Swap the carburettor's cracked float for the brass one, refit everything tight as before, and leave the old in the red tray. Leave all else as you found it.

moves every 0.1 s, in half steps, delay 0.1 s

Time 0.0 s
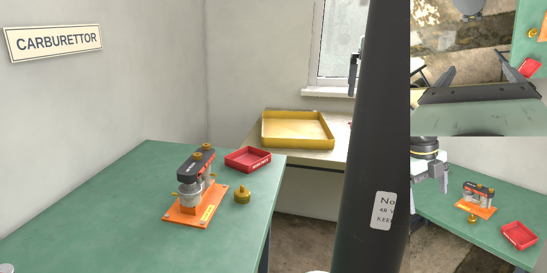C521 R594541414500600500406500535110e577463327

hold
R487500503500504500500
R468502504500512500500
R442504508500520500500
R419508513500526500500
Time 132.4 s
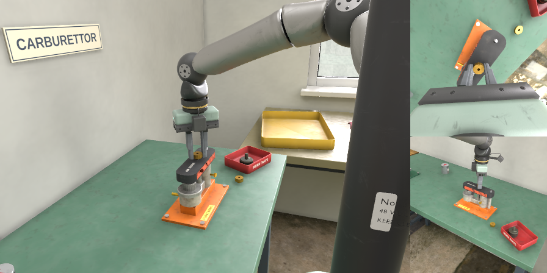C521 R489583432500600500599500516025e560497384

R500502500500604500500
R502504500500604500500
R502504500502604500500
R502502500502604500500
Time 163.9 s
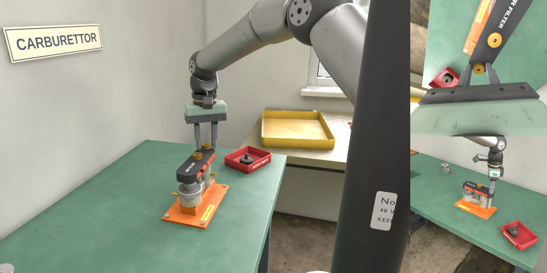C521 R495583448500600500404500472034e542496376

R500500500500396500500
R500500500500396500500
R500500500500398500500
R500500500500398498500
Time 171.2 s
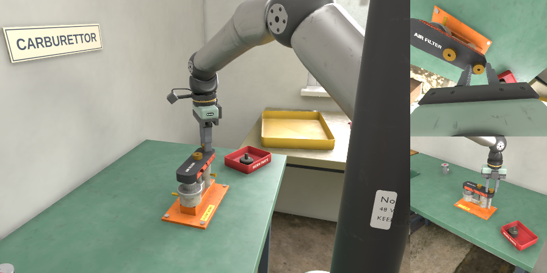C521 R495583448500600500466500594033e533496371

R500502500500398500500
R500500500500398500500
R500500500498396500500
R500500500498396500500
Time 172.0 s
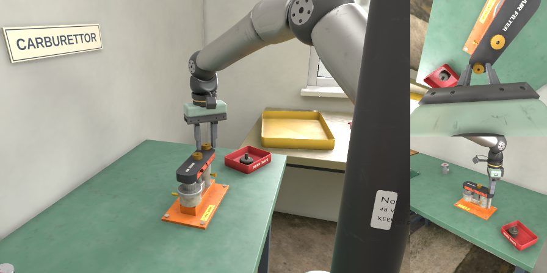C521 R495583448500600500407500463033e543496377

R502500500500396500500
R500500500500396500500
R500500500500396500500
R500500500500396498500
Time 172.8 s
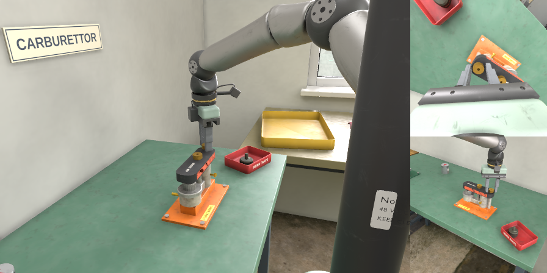C521 R495583448500600501540500408033e552498383

R500502500498396500500
R500502500500396500500
R500500500500398500500
R500500498500398500500
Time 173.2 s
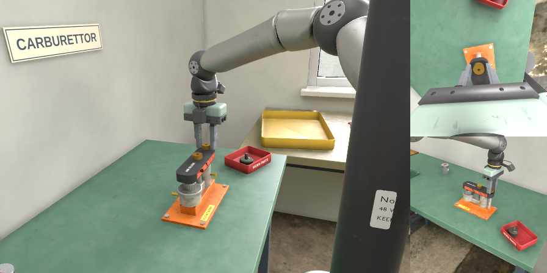C521 R495583448500600500594500465033e557501386

R500500500500396500500
R500500500500396500500
R500500500500396500500
R500500502500420500500
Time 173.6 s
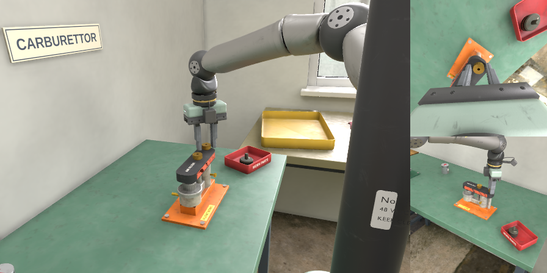C521 R495583448500600500590500543033e561504389

R500500500500464500500
R500500500500492500500
hold
R500500500500500500467
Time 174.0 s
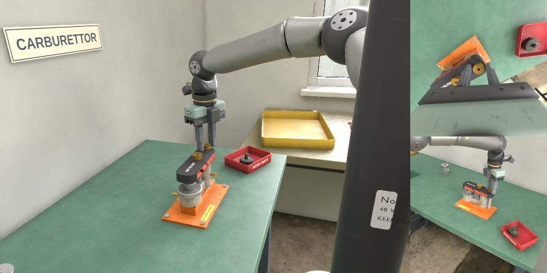C521 R495583448500600500576500565033e562506390

hold
hold
hold
R500500500500524500500
R500500500500568500500
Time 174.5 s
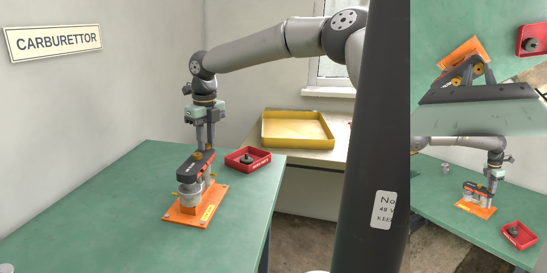C521 R495583448500600500576500565025e562506390

R500500500500596500500
R500500500500602500500e486490488
R500500500500604500500
R500500500500604500500
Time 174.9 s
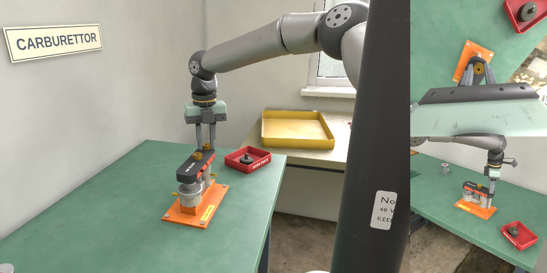C521 R495583448500600500600500507025e559503388

R500500500500604500500
R500500500500604500500
R500500500500602500500
R500500500500602500500
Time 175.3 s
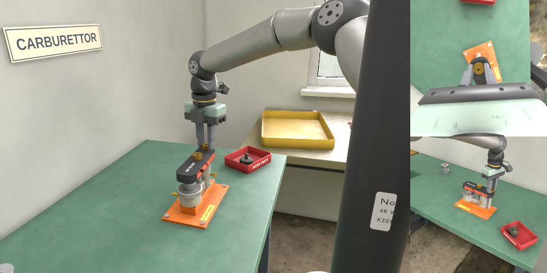C521 R495583448500600500574500433025e555501385

R500500500502604500500
R500500500502604500500
R500500500502604500500
R500500500502604500500
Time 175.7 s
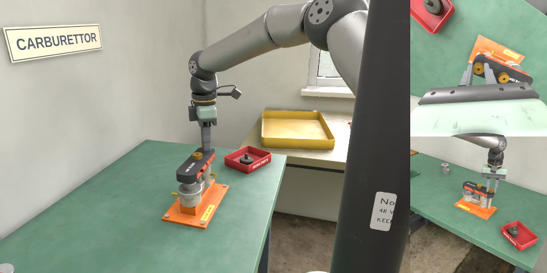C521 R495583448500600500504500400025e551498382

R500500500502604500500
R500500500502604500500
R500500500502604500500
R500500500500604500500
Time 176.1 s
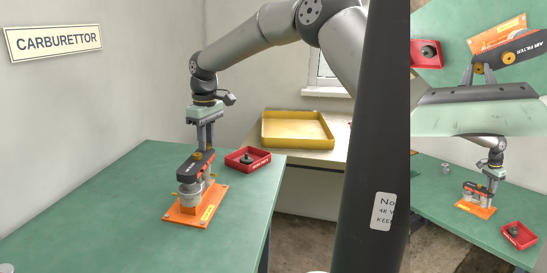C521 R495583448500600500431500428025e546497379

R500500500500602500500
R500500500500602500500
R500500500500604500500
R500500500500604498500
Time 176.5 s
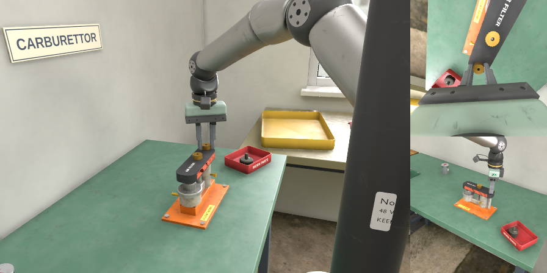C521 R495583448500600500400500499025e541496376

R500500500500604498500
R500500500500604500500
R500500500500604500500
R500500500500606500500
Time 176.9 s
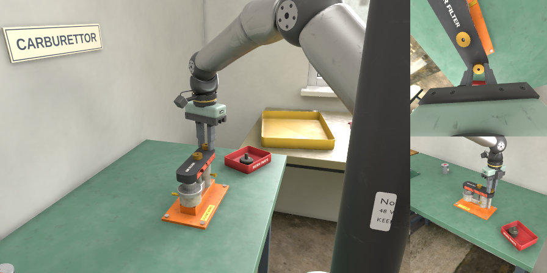C521 R495583448500600500429500571025e536496373

R500500500500474500500
hold
hold
hold
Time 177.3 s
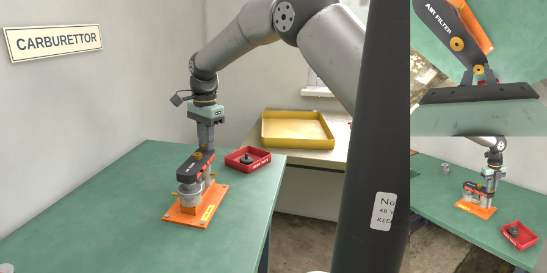C521 R495583448500600500437500577024e536496373

hold
R500500500500526500500
R500500500500554500500
R500500500500566500500
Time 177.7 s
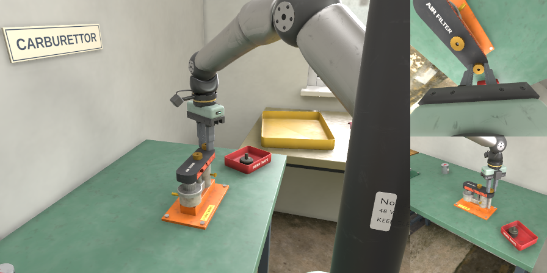C521 R495583448500600500441500581024e535496372

R500500500500562500500
R500500500500542500500
hold
hold
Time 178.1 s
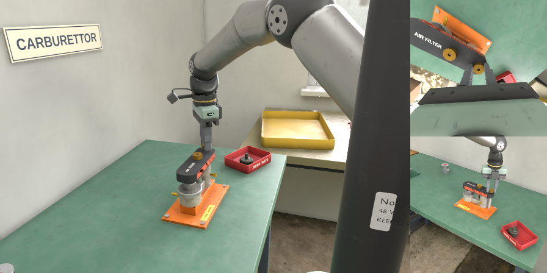C521 R495583448500600500474500597025e533496371

R502500500500504500514
hold
hold
hold
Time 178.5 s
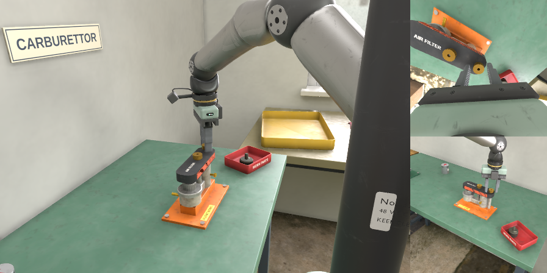C521 R495583448500600500478500598039e533496371

R498496500
R500480500
R503460497
R507434487
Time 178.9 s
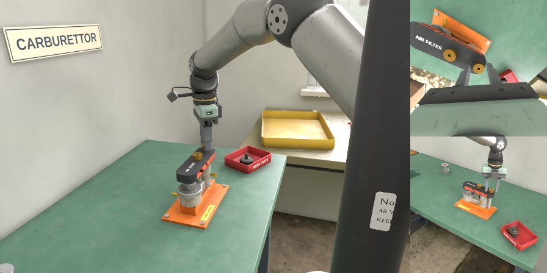C521 R495581448500600500479500598039e533496371

R512414478
R517408471
R518414469
R515432473
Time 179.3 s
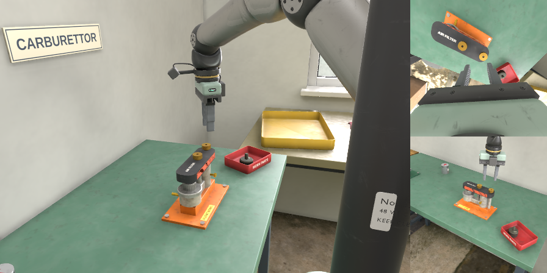C521 R497564444500600500479500598039e537488364

R511454480
R506478491
hold
hold
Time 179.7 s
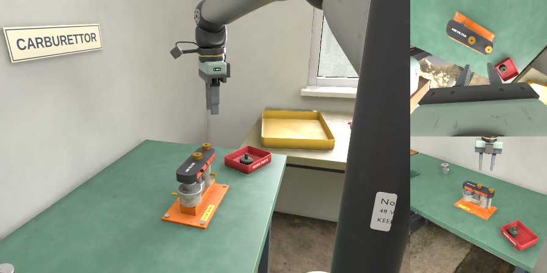C521 R500553439500600500479500598039e540483359

hold
hold
hold
hold
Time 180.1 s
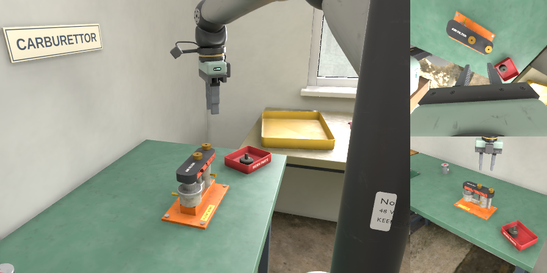C521 R500553440500600500479500598039e540483359

hold
hold
hold
hold
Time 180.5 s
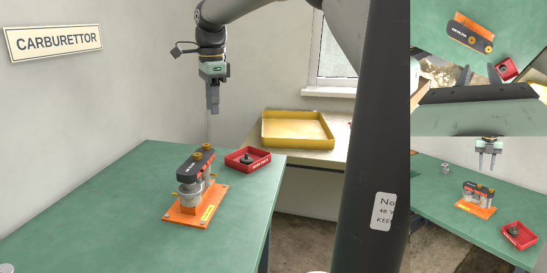C521 R500553440500600500479500598039e540483359

done
